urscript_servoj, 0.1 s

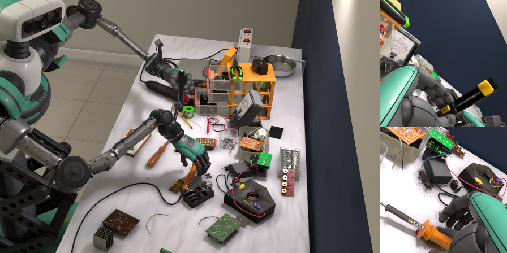R joints 69 13 -59 81 21 -82 66, 646 -2 34, 2 10 -99, 98 -19 0, 44, tips 15 17 125, 21 76 125, 4 77 125, -12 78 122, -28 79 110. L joints 93 83 -102 107 40 26 128, 563 228 182, 18 -98 -2, -98 -18 2, 13, tips 15 -31 124, 24 -58 126, 6 -59 126, -10 -43 56, -22 -42 51. Torso joints 154. Base. Camera 787 -1329 1181, -10 80 -59, 99 15 4
servoj([1.2130, 0.2349, -1.0269, 1.4204, 0.3714, -1.4280, 1.1481]) # right
rq_move(138) # right
set_thumb([0.015, 0.017, 0.125]) # right
set_index([0.021, 0.076, 0.125]) # right
set_middle([0.004, 0.077, 0.125]) # right
set_ring([-0.012, 0.078, 0.122]) # right
set_little([-0.028, 0.079, 0.110]) # right
servoj([1.6169, 1.4468, -1.7883, 1.8663, 0.7000, 0.4588, 2.2320]) # left
rq_move(221) # left
set_thumb([0.015, -0.031, 0.124]) # left
set_index([0.024, -0.058, 0.126]) # left
set_middle([0.006, -0.059, 0.126]) # left
set_ring([-0.010, -0.043, 0.056]) # left
set_little([-0.022, -0.042, 0.051]) # left
set_torso([0.154])
set_base([0.000, 0.000, 0.0000])

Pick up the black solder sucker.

servoj([1.1965, 0.2359, -1.0336, 1.4102, 0.3584, -1.4059, 1.1536]) # right
rq_move(137) # right
set_ring([-0.012, 0.077, 0.122]) # right
rq_move(255) # left
set_thumb([0.017, -0.042, 0.121]) # left
set_index([0.022, -0.051, 0.123]) # left
set_middle([0.006, -0.055, 0.124]) # left
set_ring([-0.010, -0.042, 0.056]) # left
